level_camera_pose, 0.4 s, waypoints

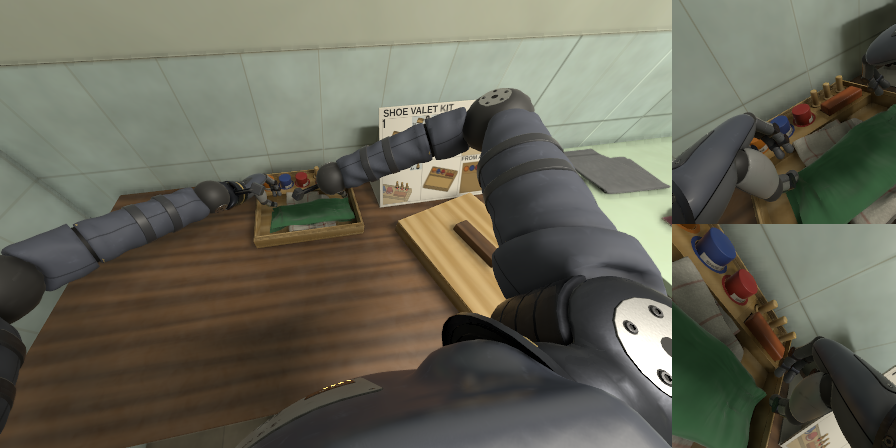R 25 505 536, 35 91 22, -20 -15 97, 23, tips 15 28 124, 24 66 125, 6 66 125, -10 40 66, -22 39 60. L -192 505 497, 35 91 21, -4 24 -97, 22, tips 15 -28 124, 24 -65 125, 7 -65 125, -10 -40 66, -21 -39 60. Base. Head -22 52. Camera 581, 0 79 62, 100 0 0
R506626384535591522480485597023t500500500i500500500m500500500r500500500l500500500 L452626374535591521496524403022t500500500i500500500m500500500r500500500l500500500 B500500500 E500500

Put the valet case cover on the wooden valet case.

R506601384535591522480485597023 L452601374535591521496524403023i500499500m500499500r500499500
